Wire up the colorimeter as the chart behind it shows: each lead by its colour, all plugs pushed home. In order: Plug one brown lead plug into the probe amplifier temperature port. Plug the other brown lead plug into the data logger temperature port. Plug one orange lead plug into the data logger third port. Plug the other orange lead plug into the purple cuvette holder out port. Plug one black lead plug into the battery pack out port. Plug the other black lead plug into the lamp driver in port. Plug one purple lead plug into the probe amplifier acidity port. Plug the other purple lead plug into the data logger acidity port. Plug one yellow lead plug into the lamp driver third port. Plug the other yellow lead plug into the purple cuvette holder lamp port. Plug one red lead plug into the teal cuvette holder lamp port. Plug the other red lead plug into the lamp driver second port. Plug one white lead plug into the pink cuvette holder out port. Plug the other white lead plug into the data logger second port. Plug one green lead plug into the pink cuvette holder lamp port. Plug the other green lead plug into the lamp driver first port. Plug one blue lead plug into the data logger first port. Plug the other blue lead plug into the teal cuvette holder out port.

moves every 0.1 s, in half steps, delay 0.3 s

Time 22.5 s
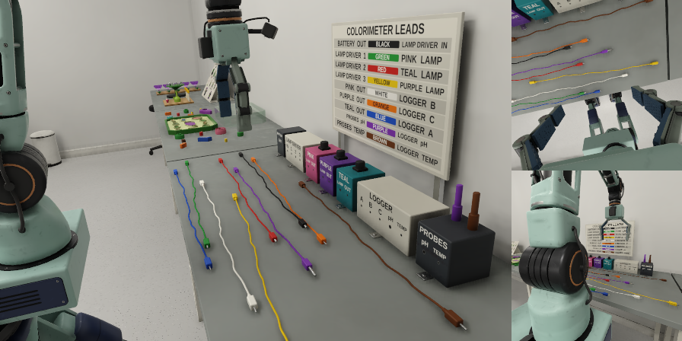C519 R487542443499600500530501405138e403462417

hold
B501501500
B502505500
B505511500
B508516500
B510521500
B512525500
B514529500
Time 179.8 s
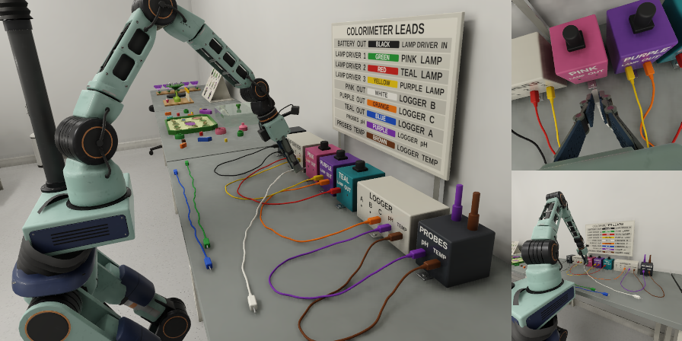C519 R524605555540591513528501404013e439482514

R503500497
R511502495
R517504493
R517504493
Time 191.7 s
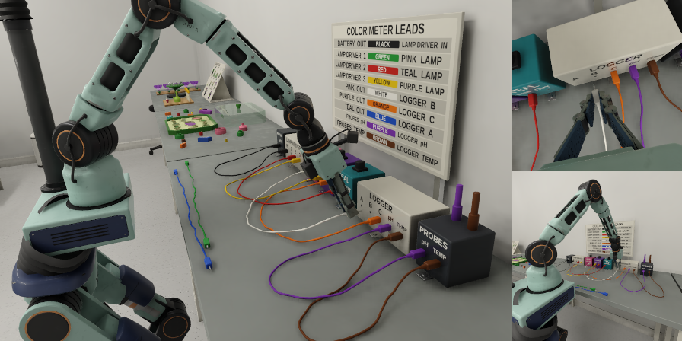C519 R549606472541590513527501404013e456483457

R504500499
R509502495
R515504494
R519502492
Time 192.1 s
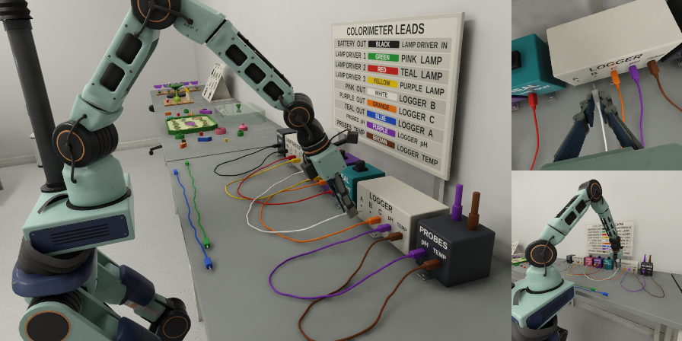C519 R549606472541590513527501404013e456483457

R518502499
R517500501
R518500505
R521500506
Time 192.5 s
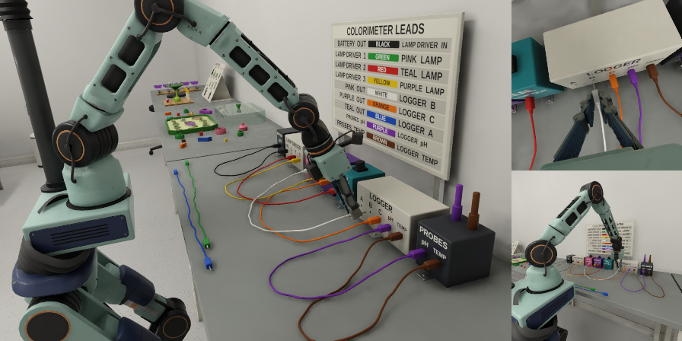C519 R551606471541591513528501404013e457484456

R525498507
R529500508
R531500507
R531500507
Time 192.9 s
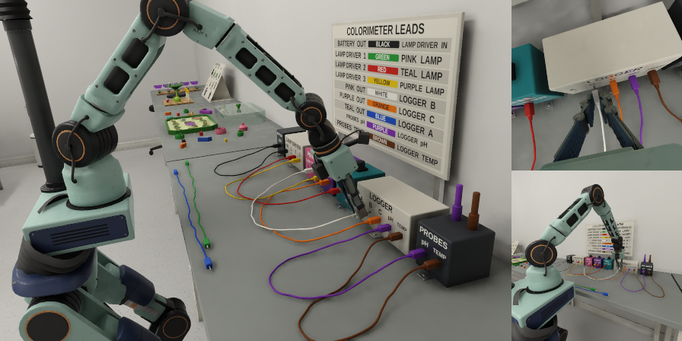C519 R555606471540591513527501404013e460486457

hold
hold
R511500503
R500500500
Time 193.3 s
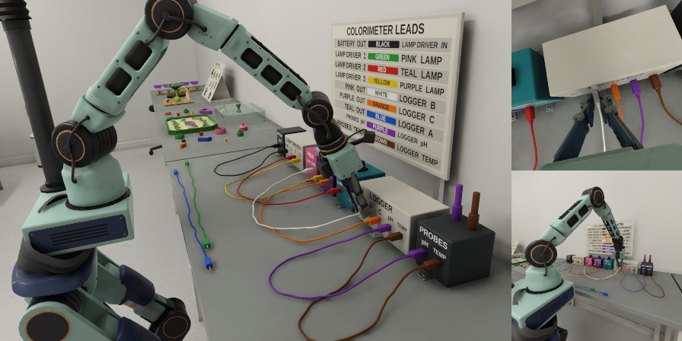C519 R557606472538592512528501404013e462488458

R498498499
R499498498499500498517
R500498500500500500500
hold
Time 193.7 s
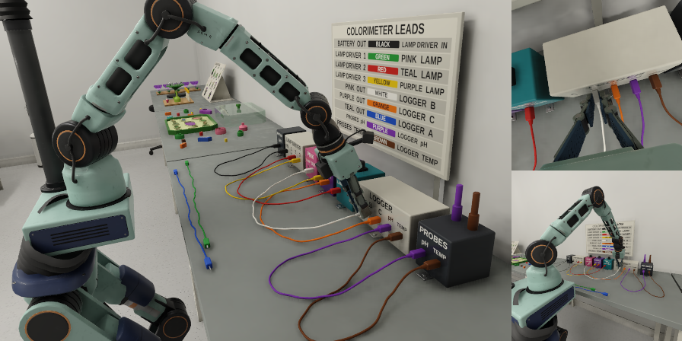C519 R557606472540591512528501404013e461487458

hold
hold
hold
hold
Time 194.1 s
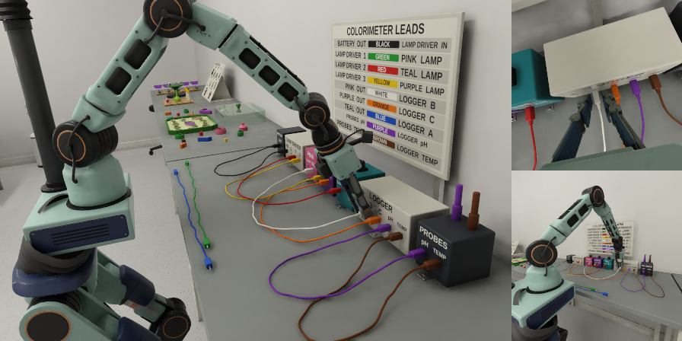C519 R557606472541591512527501404030e461487458

hold
R496494499
R493484498
R486470496
R479460494
R477452494
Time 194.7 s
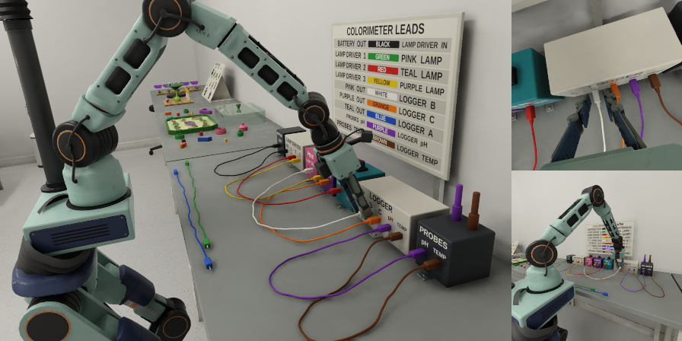C519 R556605471541591512527501404030e460486458

R480454495
R486466496
R493478498
hold
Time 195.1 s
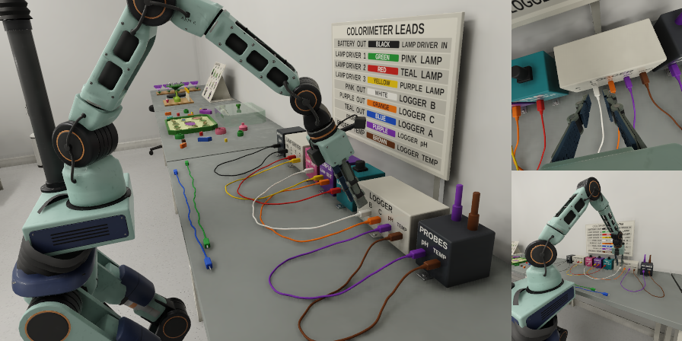C519 R552596470541590512527501404030e454481457

hold
hold
hold
hold
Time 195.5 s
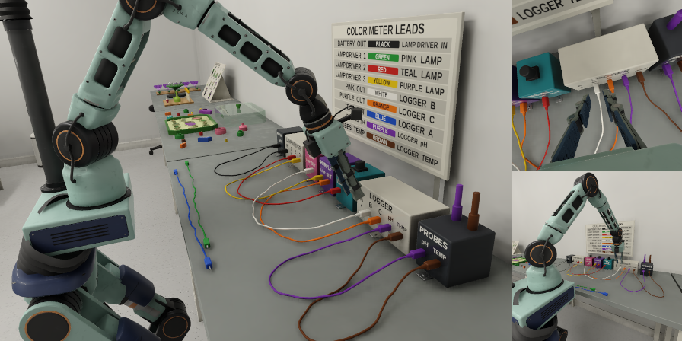C519 R550592470541591512527501404030e450478458

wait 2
B495500500
B483501500
B469503500
R498496501 B460503500
B461503500
B473502500
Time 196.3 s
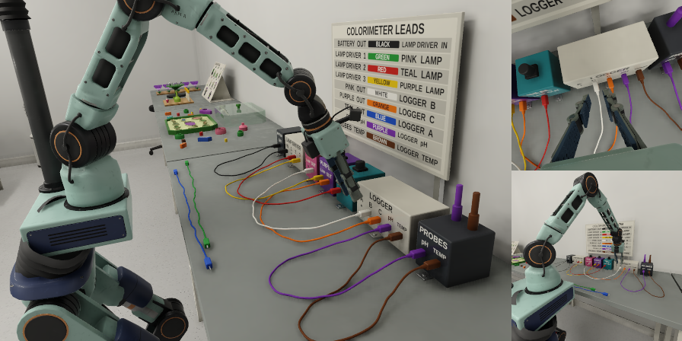C519 R548593469540591512527501404030e447478457

hold
hold
hold
hold
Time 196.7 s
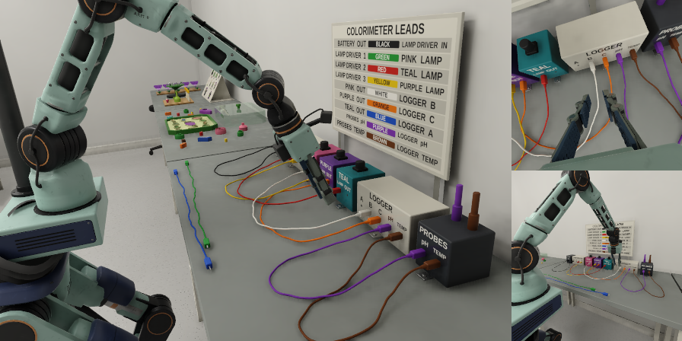C519 R532592466541590513527501404030e432478454

hold
hold
R494500500500504500500
R485500500500510500500
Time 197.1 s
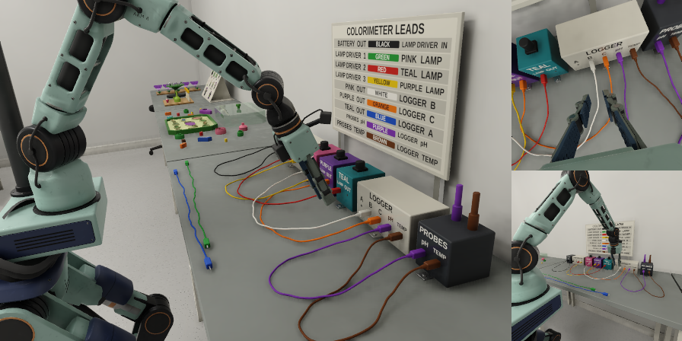C519 R533592466541591512527501404030e432478454

R473502500500516500500
R461504501500524500500
R450504500500532500500
R444504502500536500500
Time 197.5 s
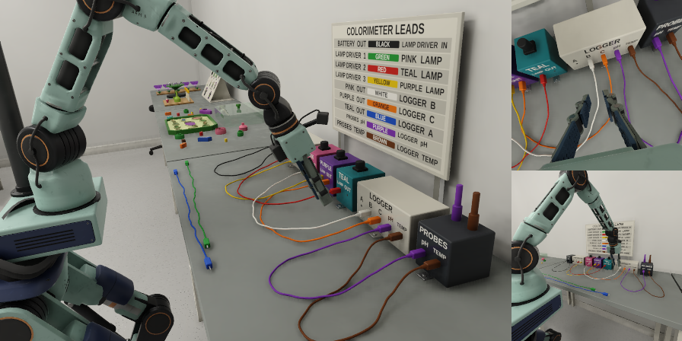C519 R531592466541591510523501403030e431477455

R442504500500536500500
R442506500498536501500
R442506500498538501500
R442506500500538500500
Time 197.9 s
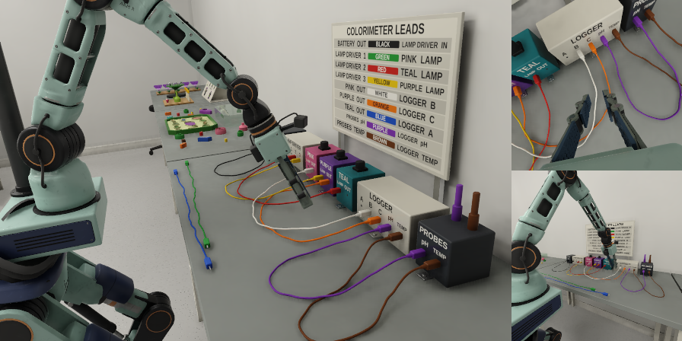C519 R519593466543590501498501400030e425472464

R441506499501536502500
R442506500501536502500
R442506502500538500500
R442506500498538501500
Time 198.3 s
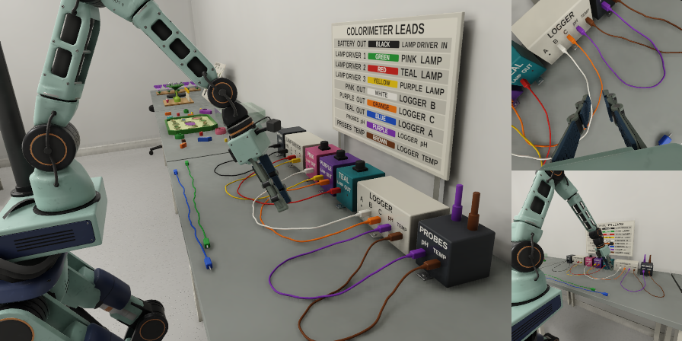C519 R508594466542590490474501403030e417469476

R442506500499538502500
R442506500501538502500
R440506501500538500500
R440506503500536500500
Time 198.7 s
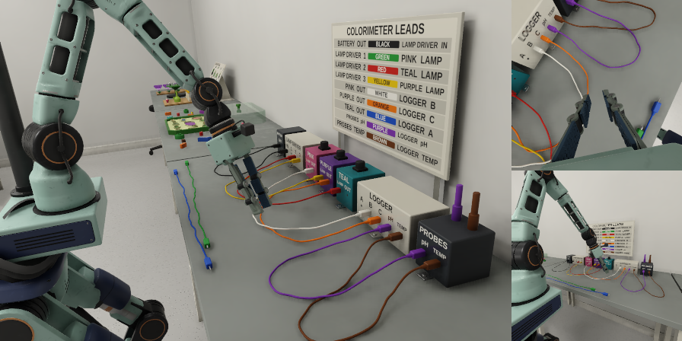C519 R493596465536590477446500416030e410468486

R440508503499536502500
R442508500499538502500
R444510500501536502500
R446514501501534502500
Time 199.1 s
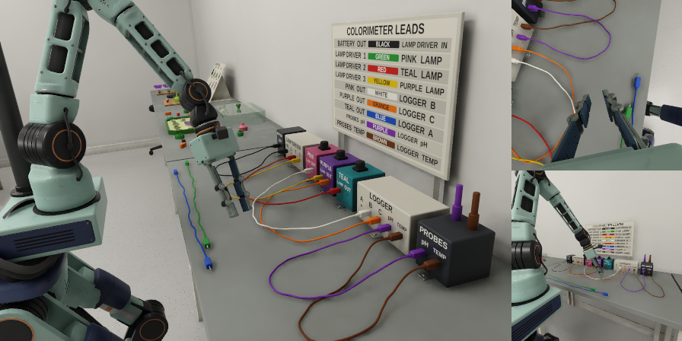C519 R480597466528591469425501434030e403468493

R452522501500532500500
R458530500500528500500
R465532500500524500500
R473528500501520502500
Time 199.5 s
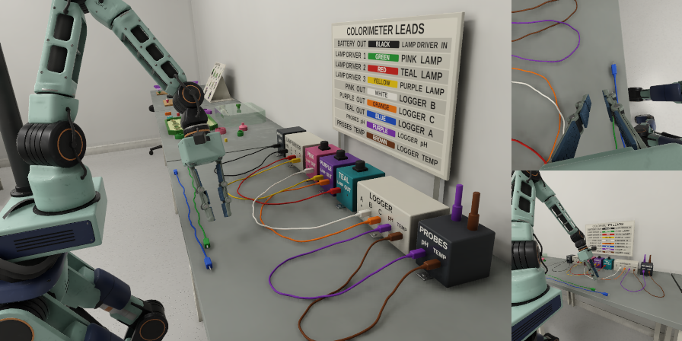C519 R468600465518591462410500457030e399468499

R482522501501514502500
R490514501500508500500
R494506500
hold
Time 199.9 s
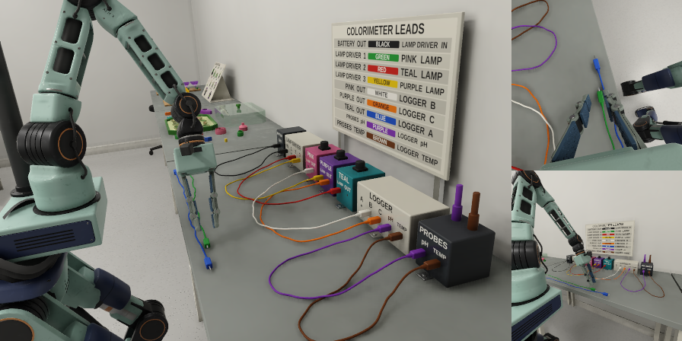C519 R461606465511591459404500473030e401472506

hold
hold
hold
R502506499502504501500
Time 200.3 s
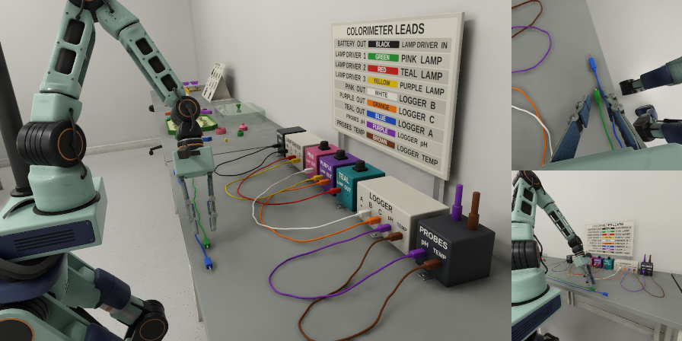C519 R460607465510590459403500475030e402473507

R501512498502508501500
R501520498500506500500
R500526500
R501524502
R500516500
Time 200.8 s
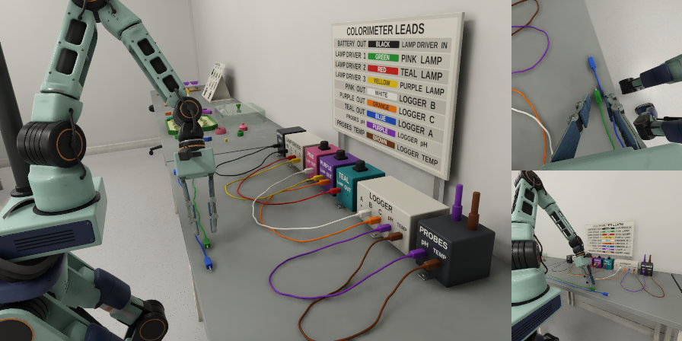C519 R460609465509591460402500478030e404474507

R500508500
hold
hold
R500500500500502500470
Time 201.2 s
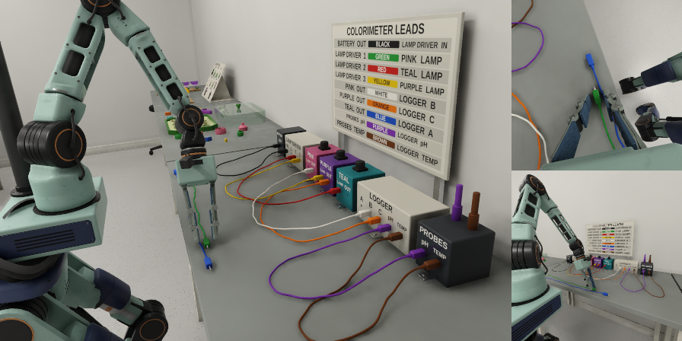C519 R460613465508591459402500479030e408477511

hold
hold
hold
hold
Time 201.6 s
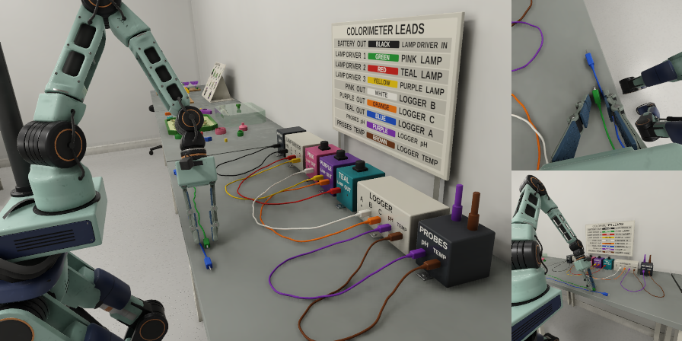C519 R460614465508591459402500480028e408477511

hold
hold
hold
R500490500
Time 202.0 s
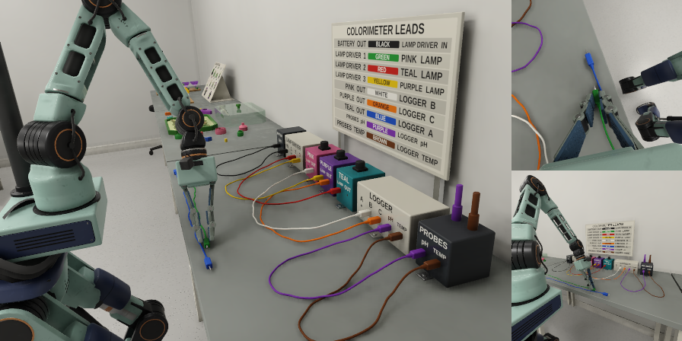C519 R460614465508591459402500480013e408477511

R500478500
R503462503500498500500
R507450510500494500500
R518452526500488500500
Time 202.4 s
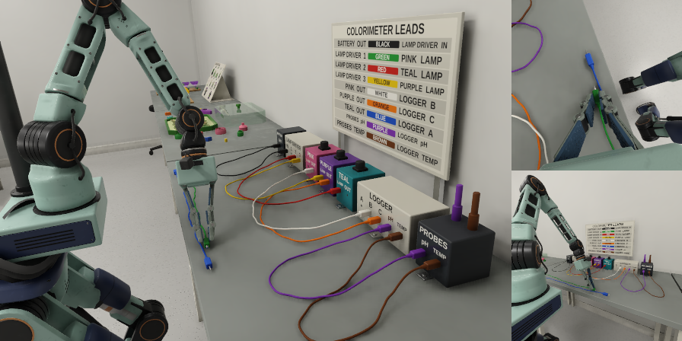C519 R460613465508591459402500480013e408477511

R529460542500480500500
R540476559498472501500
R549488573499466498500
R553496580500462500500
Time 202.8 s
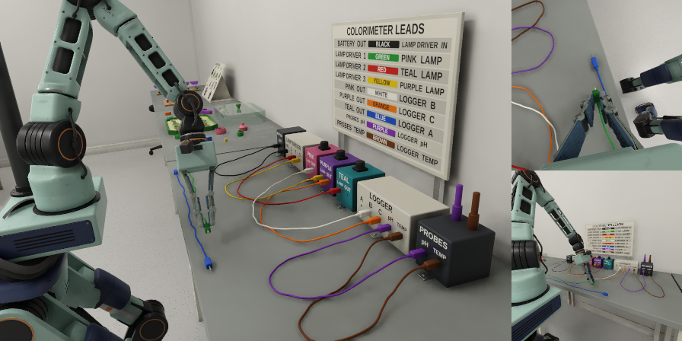C519 R462603468510591460403500475013e400471505

R553496582502462499500
R553496580502462499500
R553494582502462499500
R552496578502462499500
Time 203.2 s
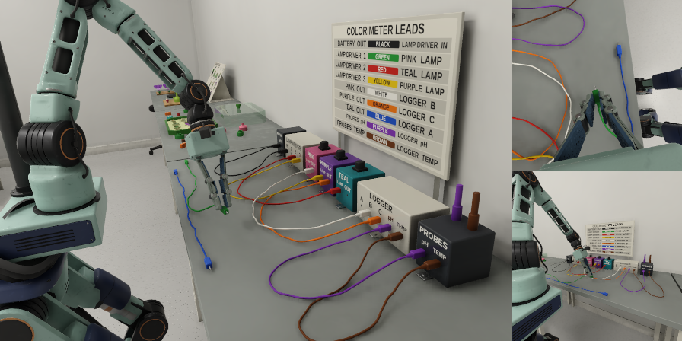C519 R472600483520591463412500452013e399472506

R553496580501462498500
R555496582501462498500
R553496582500462500500
R553496580500462500500
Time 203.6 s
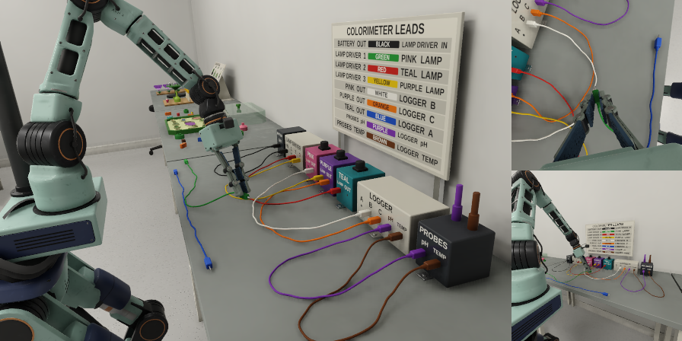C519 R484599501529591471429500429013e401474509

R553494580502460499500
R552496578502462499500
R553496580502462499500
R551496581502462499500
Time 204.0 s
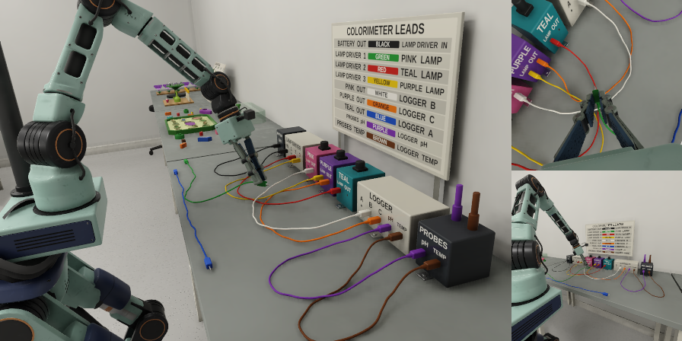C519 R494598517536591479449500414013e407477512

R553494580502462499500
R552496578502462499500
R550498577502462499500
R543504569502466499500
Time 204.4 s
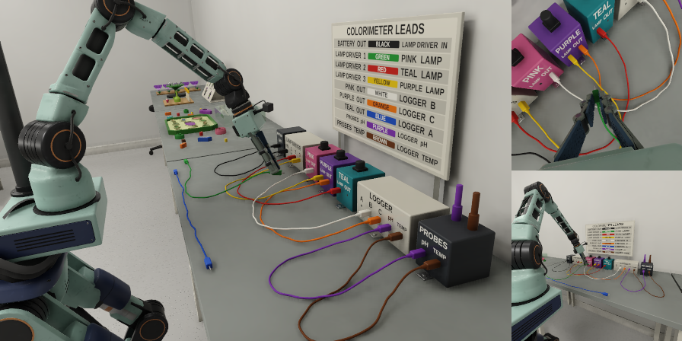C519 R507597537540591492480500402013e415481513

R534512559502472499500
R524520547501476498500
R518524539501480498500
R511524530500484500500
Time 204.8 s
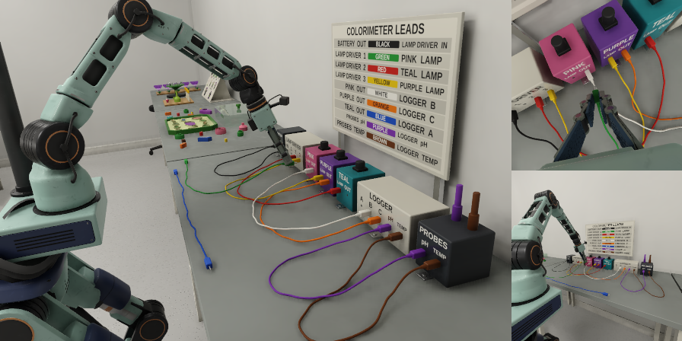C519 R516597552541591502504501400013e425486513

R509522524500486500500
R505516517500490500500
R503510510500494500500
hold
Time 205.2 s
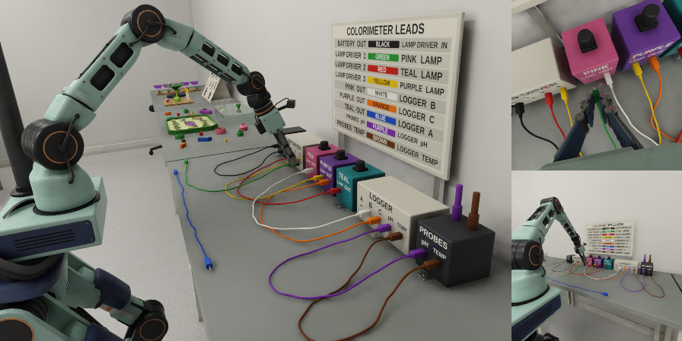C519 R521601561540591509521501402013e431492514

hold
R500500500
hold
hold
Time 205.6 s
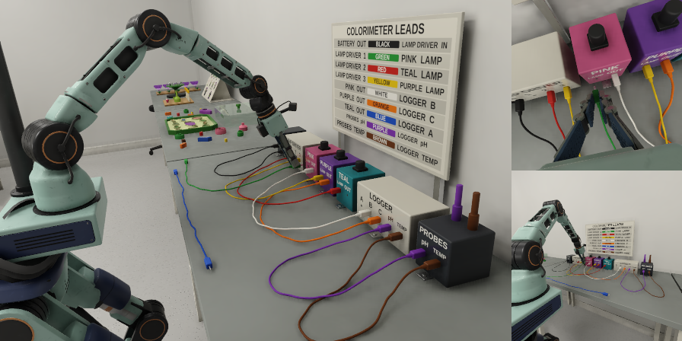C519 R522604565539591512528501404013e433494514

hold
R503502497
R507502496
R513504494
R515504494
R515504495
R515500500
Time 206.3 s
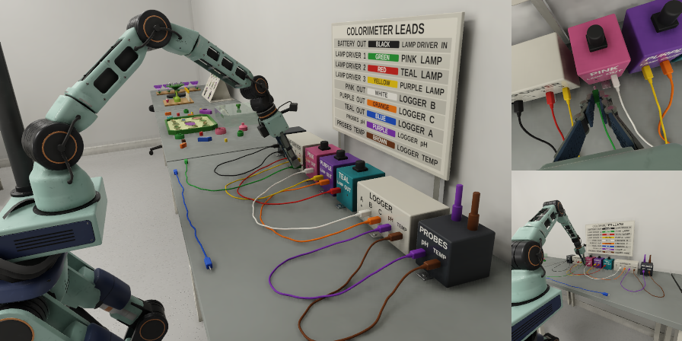C519 R523605565539591512527501404013e434495514

R513500502
R512500505
R514500504
R514500504
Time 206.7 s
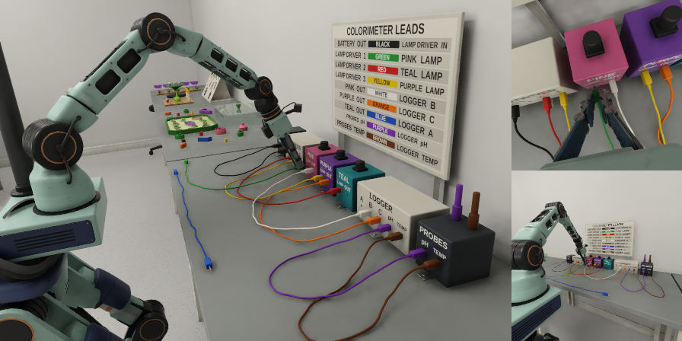C519 R526605563539591512527501404013e436496513

hold
hold
hold
R514500504
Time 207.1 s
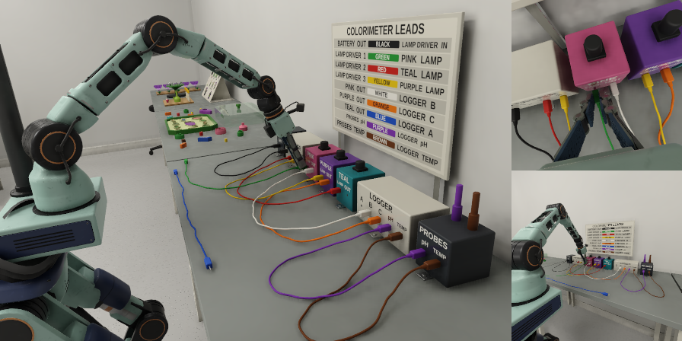C519 R528605564538592511527501404013e437498514

R516500506
R523500506
R528500509
R530500510
R528500509
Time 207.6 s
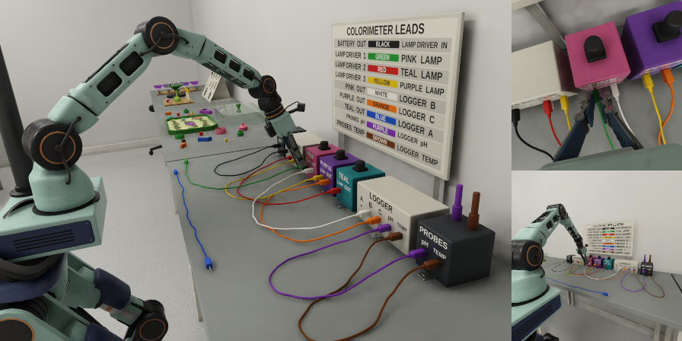C519 R528605564538592511527501404013e438499514

R525500507
hold
hold
R512500505
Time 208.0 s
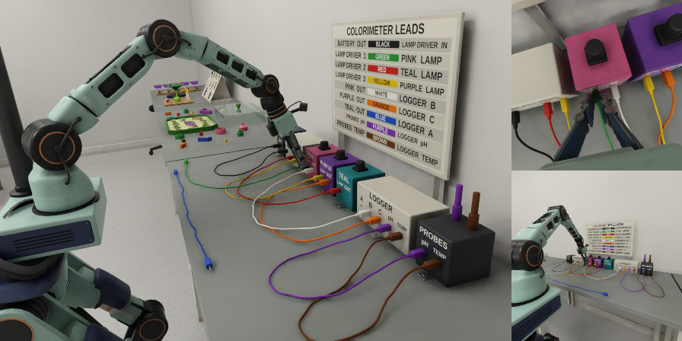C519 R529605565537592511527500404013e439500514

R501500502
R498500501
R498498501501500498517
hold
hold
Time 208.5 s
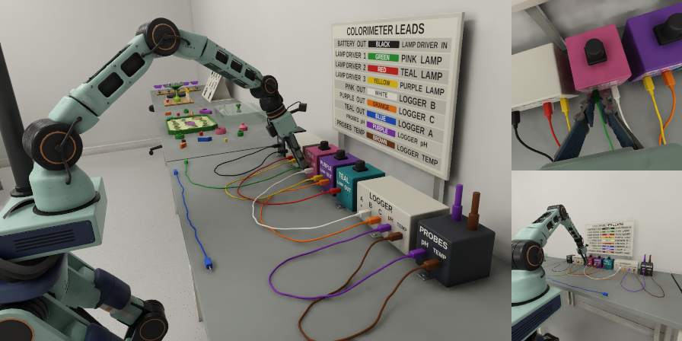C519 R529605565538592512527501404013e438499514

hold
hold
hold
R496492499
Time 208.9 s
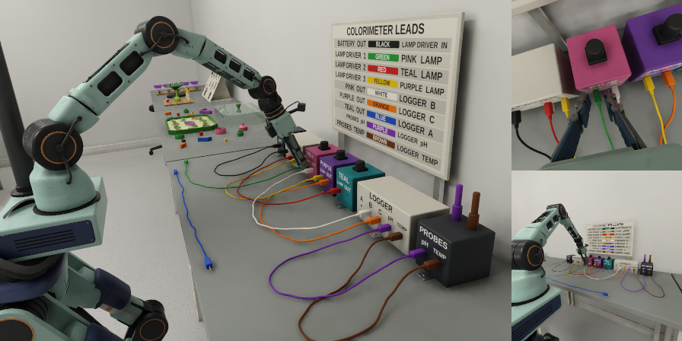C519 R529605565539591512527501404030e437498514

R491482497
R480466497500498500500
R467458501500496500500
R450458513500490500500
R436468523500482500500
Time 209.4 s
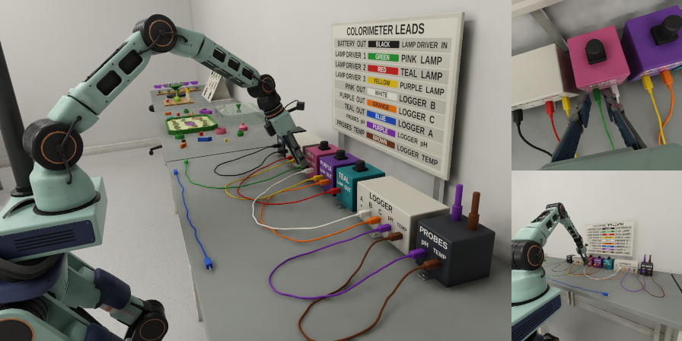C519 R528603564540591512527501404030e436497513

R425484537498474501500
R415496550498468501500
R409502558500466500500
R408504556501466502500
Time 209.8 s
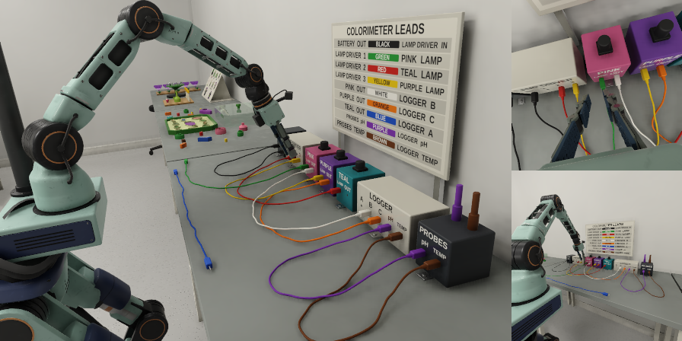C519 R518595567539591516535501406030e429488510

R406506557501466502500
R409506558500464500500
R411504558500464500500
R409504558501464502500
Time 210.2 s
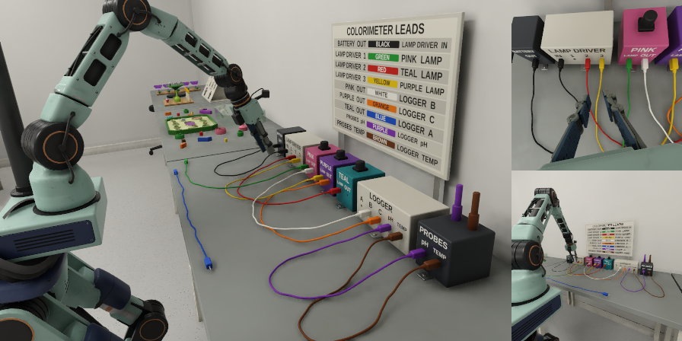C519 R498594578534591524557501418030e422482509

R408506556501466502500
R407506559501466502500
R409504558500466500500
R406506557500464500500
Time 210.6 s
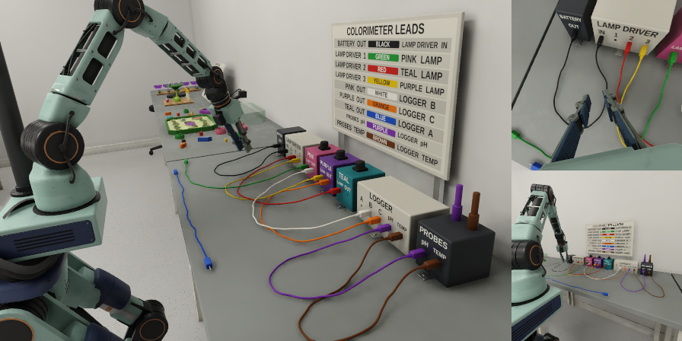C519 R480595589528591532575501434030e419480509

R408506556501464502500
R408504556501464502500
R409504558501466502500
R407504559500466500500
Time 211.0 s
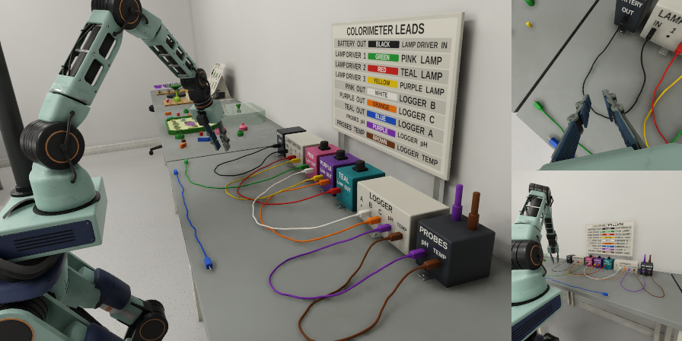C519 R457596603517591539591500459030e417481511

R415510552500466500500
R422512548502466501500
R437520540501470502500
R450528529500474500500
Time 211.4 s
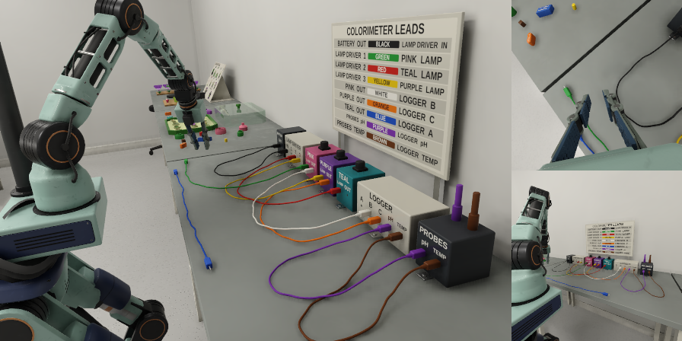C519 R439597614507591541598501481030e416484516

R463532521500476500500
R477530515501482502500
R488520510502488501500
R491512505502492499500
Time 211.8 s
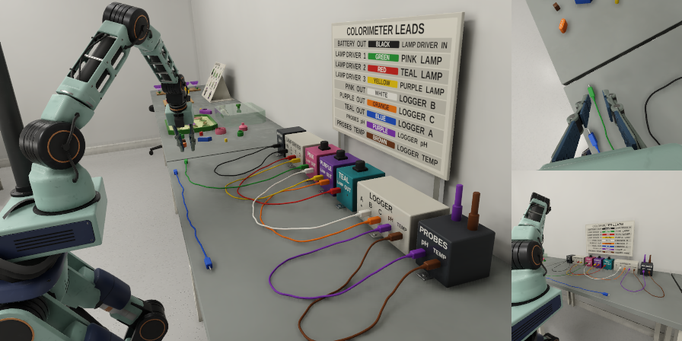C519 R423601624497591542600501505030e418489522

R494506502
hold
hold
hold
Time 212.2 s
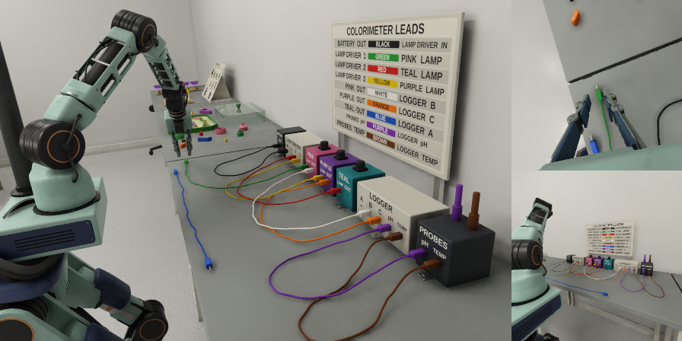C519 R418606627491590542598501518030e421494524

R502508501
R504518505500502500500
R504530507
R504534505500502500500
R504530501
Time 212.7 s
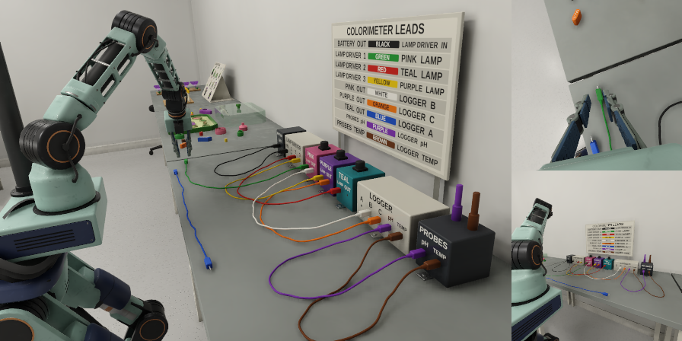C519 R418607627491590542598501518030e421494525

R500520500
R498512499
hold
R500506500
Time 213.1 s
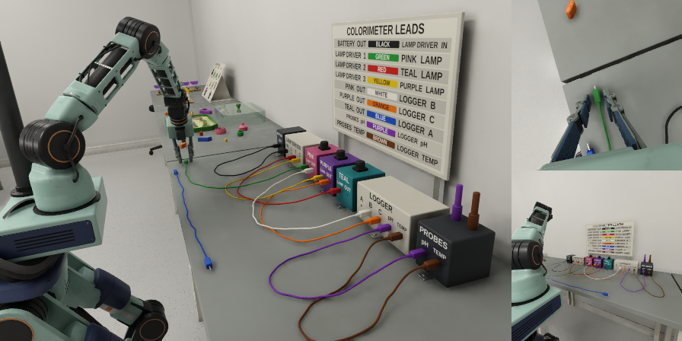C519 R419613628492591542599501517030e422498528

R500506500498500501490
R500506500498500501490
R500506500500500500490
R496506499500500500477
